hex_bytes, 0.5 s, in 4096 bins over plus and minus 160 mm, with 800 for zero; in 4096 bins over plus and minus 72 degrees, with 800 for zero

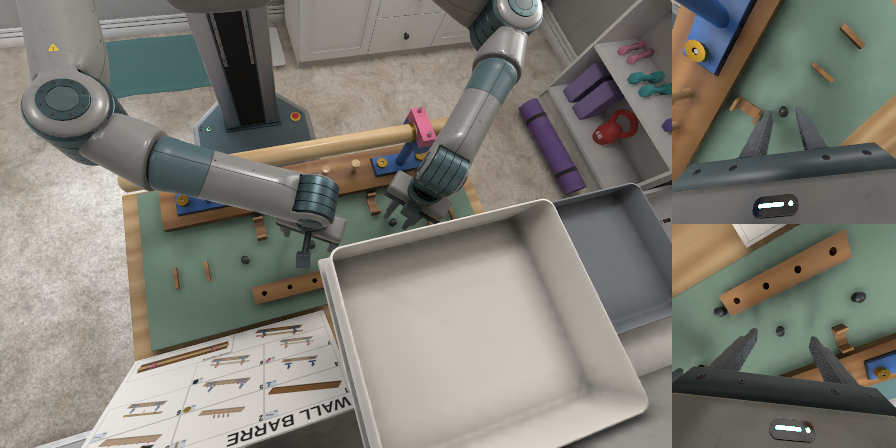R 16 705 186, 0 100 3, -95 -1 31, 97. L 239 721 250, -1 100 0, 87 1 -50, 43. Base. Camera 772, 11 95 30, 99 -11 0

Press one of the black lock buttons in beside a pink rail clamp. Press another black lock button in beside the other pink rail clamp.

8037E282980A8067EA3E8800800800800800800AAC800800800
